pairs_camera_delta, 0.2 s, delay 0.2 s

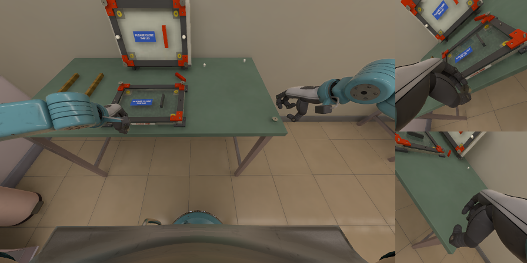R 317 -66 486, 0 58 82, -31 -78 55, 19, tips 17 24 106, 17 71 108, 6 44 74. L -274 -15 496, 0 57 82, 26 79 -55, 17, tips 15 -30 124, 24 -64 125, 6 -61 125. Base. Head 0 55. Camera 500, 0 -57 -82

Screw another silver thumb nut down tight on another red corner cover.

R: position x=+0 y=+0 z=+0 grip=+1 thumb thumb_x=+0 thumb_y=+0 thumb_z=+0 index index_x=+0 index_y=+1 index_z=+0 middle middle_x=+0 middle_y=+0 middle_z=+0 | L: position x=-73 y=-36 z=+32 rotation rx=+0.1 ry=+0.0 rz=+0.0 grip=-14 thumb thumb_x=+1 thumb_y=-12 thumb_z=-3 index index_x=-1 index_y=+6 index_z=-2 middle middle_x=+0 middle_y=+6 middle_z=-3 | base forward=+0 left=+0 turn_left=+0.0 | head pan=+0.1 tilt=+0.0
